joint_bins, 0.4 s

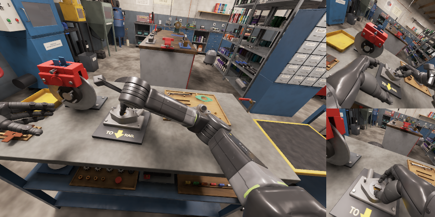R joints 82 26 -56 106 33 -100 93, 607 -83 95, 24 31 -92, 87 -50 6, 12, tips 16 27 124, 16 66 126, 7 43 66, -10 42 59, -22 40 53. L joints 51 33 -5 114 76 -77 67, 533 136 184, -4 -93 -37, -100 1 9, 96, tips 15 12 123, 21 -106 124, 4 -106 125, -13 -107 122, -28 -104 102. Torso joints 151. Base. Head -26 28. Camera 186 -39 438, 68 -39 -62, -42 -90 9

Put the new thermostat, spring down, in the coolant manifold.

134 126 131 126 132 123 126 52 128 127 128 128 128 128 128 128 132 128 126 132 128 128 131 128 128 128 128 128 128 128 255 128 128 128 128 128 128 128 128 128 128 128 128 128 128 128 128 128 128 128 128 128
